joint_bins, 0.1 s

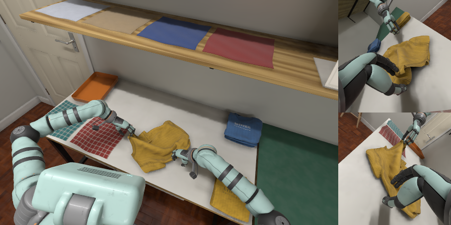R joints 81 64 -61 112 109 -59 5, 506 -81 873, 2 7 -100, 29 95 7, 34, tips 13 16 104, 18 62 105, 3 62 105. L joints 69 80 -50 102 138 -66 -28, 533 220 891, 3 -14 -99, -26 96 -14, 33, tips 13 -16 105, 18 -62 106, 3 -62 106. Torso joints 145. Base. Camera 118 -149 1641, 64 22 -74, 38 -92 5

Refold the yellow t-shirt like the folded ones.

134 117 122 128 115 126 147 107 128 128 128 128 128 128 128 128 128 128 128 128 128 128 128 128 104 128 128 128 128 128 128 128 128 128 128 128 128 128
